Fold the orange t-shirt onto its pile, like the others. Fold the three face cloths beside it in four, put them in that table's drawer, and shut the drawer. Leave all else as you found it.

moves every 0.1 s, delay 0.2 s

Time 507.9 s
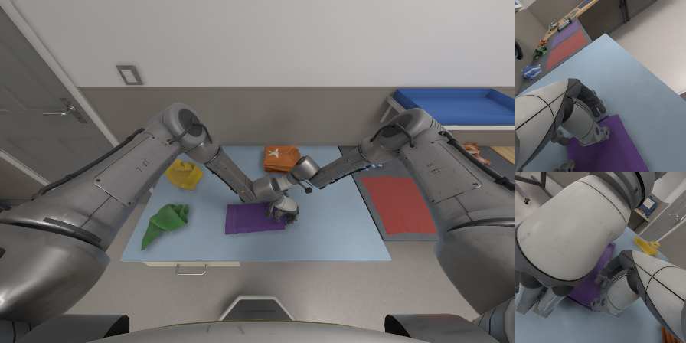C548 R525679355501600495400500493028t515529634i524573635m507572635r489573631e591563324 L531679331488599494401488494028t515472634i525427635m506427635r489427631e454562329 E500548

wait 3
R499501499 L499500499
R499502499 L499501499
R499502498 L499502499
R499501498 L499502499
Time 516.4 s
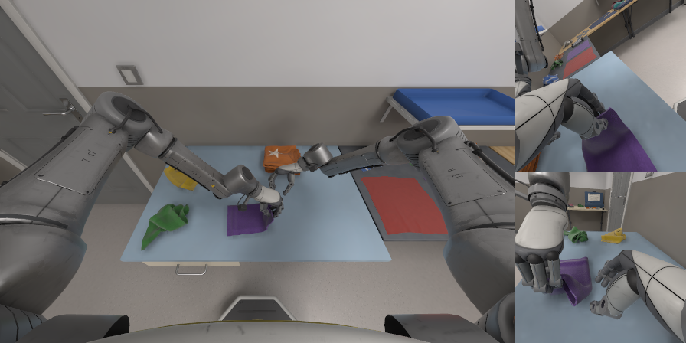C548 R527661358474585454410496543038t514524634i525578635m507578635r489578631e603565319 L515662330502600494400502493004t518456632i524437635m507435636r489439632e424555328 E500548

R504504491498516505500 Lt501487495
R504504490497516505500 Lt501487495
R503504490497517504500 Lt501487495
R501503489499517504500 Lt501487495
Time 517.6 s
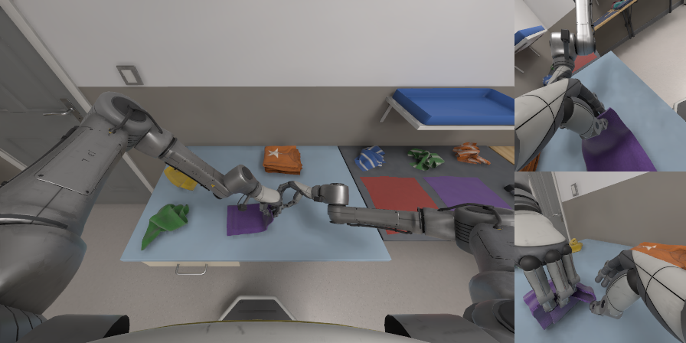C548 R528666348435574483460485590038t514524634i525578635m507578635r489578631e631597281 L515662330502600494400502493004t518456632i524437635m507435636r489439632e424556329 E500548

R487510498 Lt501487495
R493505499 Lt501487495
R497501499 Lt501487495
Lt501487495
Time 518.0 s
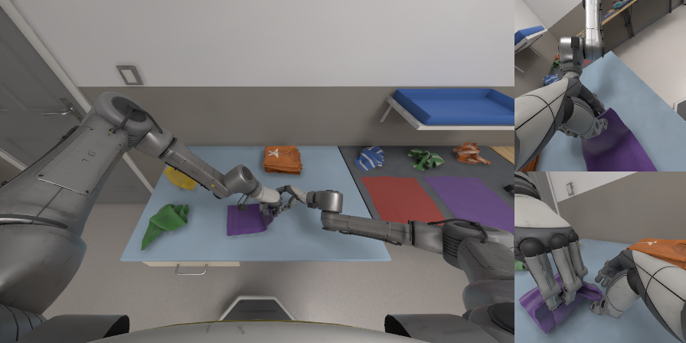C548 R523671347433573485463484592038t514524634i525578635m507578635r489578631e627606277 L515662330502600494400502493004t518456632i524437635m507435636r489439632e424556329 E500548

Lt501487495
Rt500502500i500499500m500498500r500498500 Lt501487495
Rt501505500i500495500m500495500r500495500 Lt501487495
Rt501505500m500495500r500495500 Lt501487495
Rt501505500i500495500m500495500r500495500 Lt501487495
Rt501504500i500495500m500495500r500495500 Lt501487495
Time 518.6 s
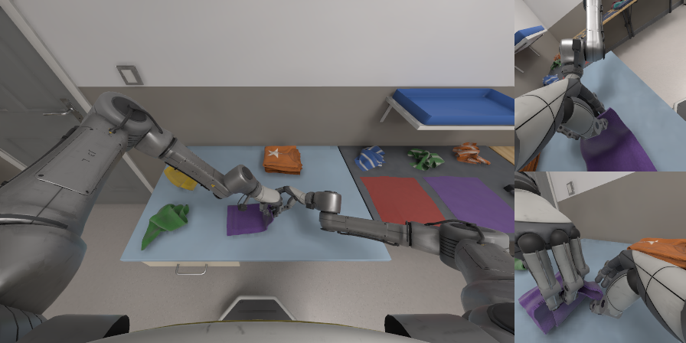C548 R523671347433573486463484592032t515527634i525575635m507574635r489575631e627607278 L515662330502600494400502493004t518456632i524437635m507435636r489439632e424556329 E500548

Rt501504500i500495500m500495500r500495500 Lt501487495
Rt501504500i500495500m500495500r500495500 Lt501487495
Rt501504500i500495500m500495500r500495500 Lt501487495
Rt501504500i500495500m500495500r500495500 Lt501487495
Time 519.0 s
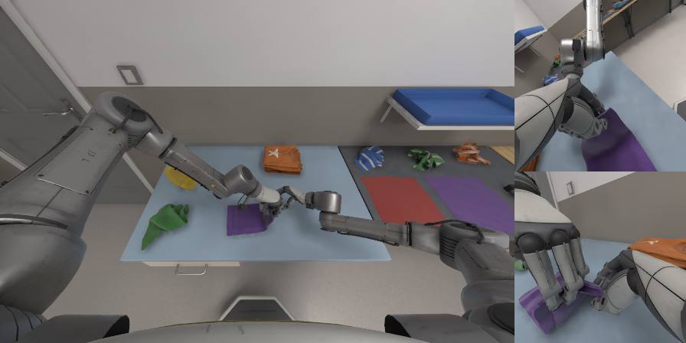C548 R523671347433573486463484592022t515531634i525570635m507569635r489570631e627607278 L515662330502600494400502493004t518456632i524437635m507435636r489439632e424556329 E500548

Rt501504500i500495500m500494500r500495500 Lt501487495
Rt501505500i499494500m500494500r500495500 Lt501487495
Rt501506500i499493500m500494500r500495500 Lt501487495
Rt501507499i499492499m500494499r500495500 Lt501487495
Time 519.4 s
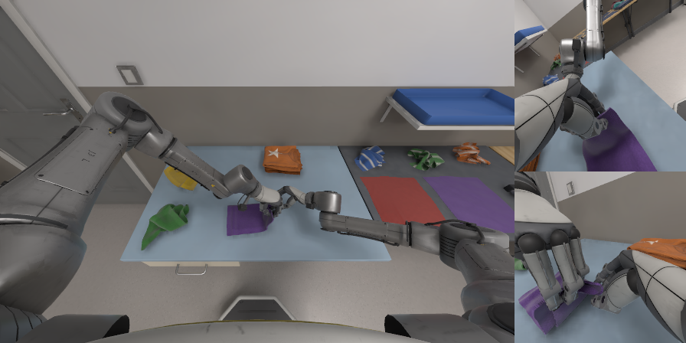C548 R523671347433573486463484592014t516534635i526565636m507562636r489563631e627607278 L515662330502600494400502493004t518456632i524437635m507435636r489439632e424556329 E500548

Rt501508500i500491499m500494500r500495500 Lt501487495
Rt501507500i500492499m500494500r500494500 Lt501487495
Rt501506499i500492498m500494499r500494500 Lt501487495
Rt501510497i499493498m499496498 Lt501487495
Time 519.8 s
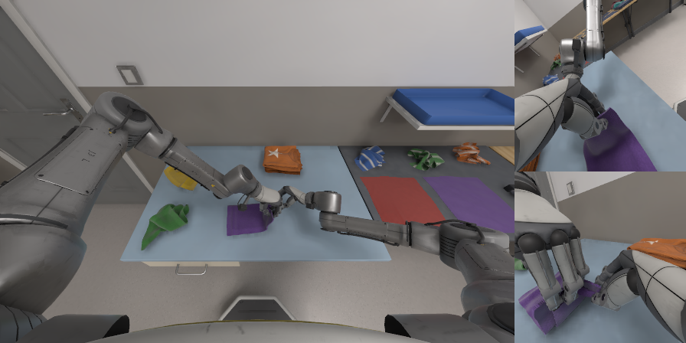C548 R523671347433573486463484592005t516537635i525560636m507557636r489557632e627607278 L515662330502600494400502493004t518456632i524437635m507435636r489439632e424556329 E500548

Rt502519494i497489496m499493496 Lt501487495
Rt503526491i496486495m499491495 Lt501487495
Rt504528490i496485494m499490495 Lt501487495
Rt503528490 Lt501487495
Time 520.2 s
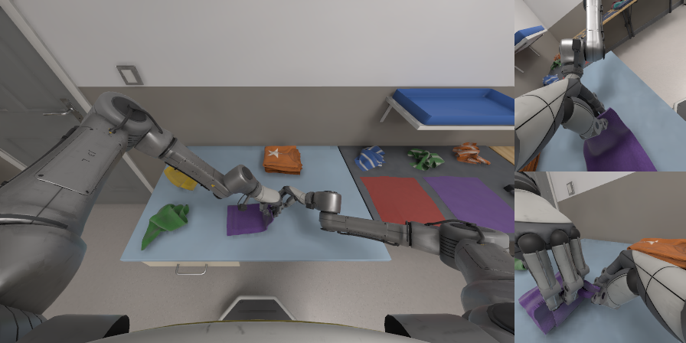C548 R523671347433573486463484592002t516537636i526556636m506555637r489551632e627607278 L515662330502600494400502493004t518456632i524437635m507435636r489439632e424556329 E500548

Rt503528490 Lt501487495
Rt503527490 Lt501487495
Rt503525490 Lt501487495
Rt503525490 Lt501487495
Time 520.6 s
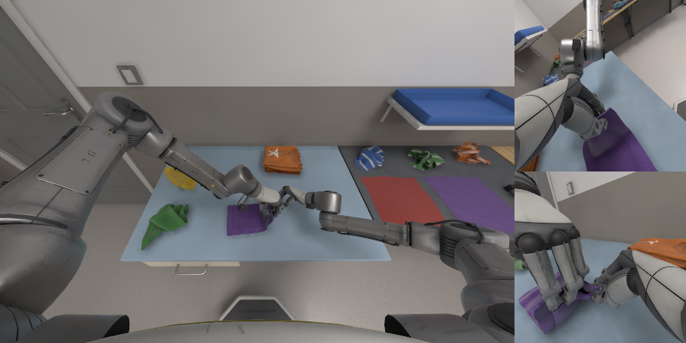C548 R523671347433573486463484592000t517540635i528557636m505548633r489551632e627607278 L515662330502600494400502493004t518456632i524437635m507435636r489439632e424556329 E500548

Rt503525490 Lt501487495
Rt503525490 Lt501487495
Rt503525490 Lt501487495
Rt503525490 Lt501487495
Rt503525490 Lt501487495
Rt503525490 Lt501487495
Rt503525490 Lt501487495
Rt503525490 Lt501487495
Rt503525490 Lt501487495
Rt503525490 Lt501487495
Rt503525490 Lt501487495
Rt503525490 Lt501487495
R499499499500499499500t503525490 Lt501487495
R498497501501497498500t503525490 Lt501487495
R496495503501494496500t503525490 L498499499t501487495
R494494504501490494500t503525490 L497499499500500499500t501487495
R493492505502487492500t503525490 L497499499t501487495
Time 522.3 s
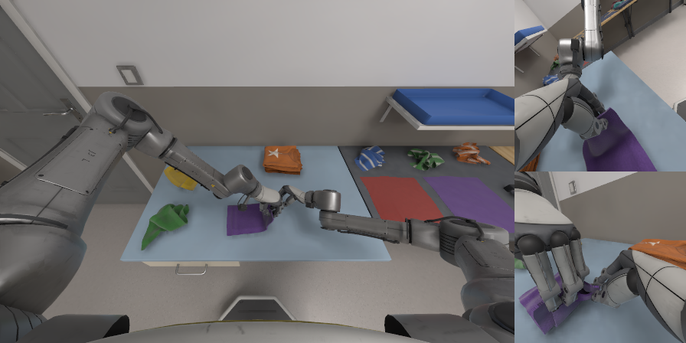C548 R522671348435574484460484590000t517540635i528557636m505548633r489551632e627605279 L515662331502600494400502493004t518456632i524437635m507435636r489439632e424556329 E500548

R492491506502486491500t503525490 L496498499t501487495
R492490506502487491500t503525490 L496498499500500499500t501487495
R491490505502487491500t503525490 L496498498t501487495
R490490504502486491500t503525490 L496498498500500499500t501487495
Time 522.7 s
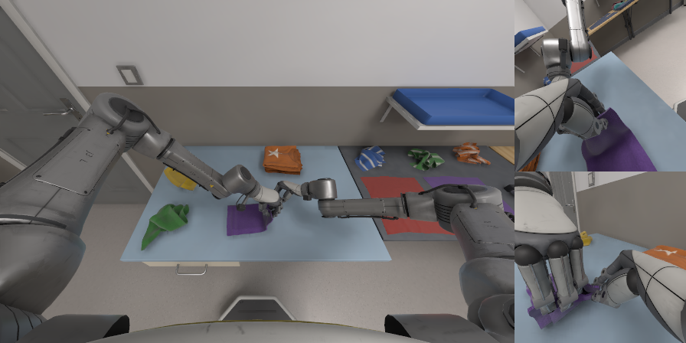C548 R520668350449582475441488580000t517541635i528557636m505548633r489551632e622587298 L514662330503600494400503493004t518456632i524437635m507435636r489439632e422556328 E500548

R489489504503486492500t503525490 L495497498500500498500t501487495
R489489504503486492500t503525490 L494497498t501487495
R487490502503486491500t503525490 L494497498t501487495
R486490502503486491500t503525490 L495497498500500498500t501487495
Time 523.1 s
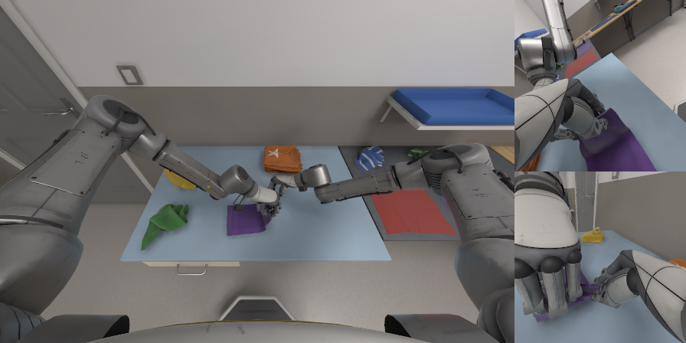C548 R516664352464588470425493566000t517541635i528557636m505548633r489551632e612571312 L513661330505600494400505493004t518456632i524437635m507435636r489439632e418557327 E500548

R485491502502486492500t503525491 L494497498t501487495
R485492501502486491500t503525491 L492497498500499498500t501487495
R484492499503487490500t503525490 L491496498500499497500t501487495
R483493498504488490500t503525490 L489496498500499496500t501487495
